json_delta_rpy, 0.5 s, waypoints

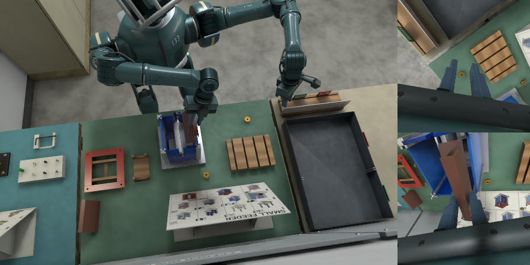R 446 15 276, 19 -31 -93, 21 94 -27, 21. L 494 378 274, 23 8 -97, 48 -87 4, 24. Base. Camera 821 -115 1209, -33 13 -93, 37 93 0

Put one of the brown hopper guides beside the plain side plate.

{"right": {"position": {"x": 0.4, "y": -2.1, "z": -37.6}, "rotation": {"roll": -1.2, "pitch": 0.5, "yaw": 0.1}, "grip": 0.00}, "left": {"position": {"x": -0.2, "y": 0.0, "z": 0.1}}, "base": {"forward": 0.0, "left": -0.1, "turn_left": 0.0}}
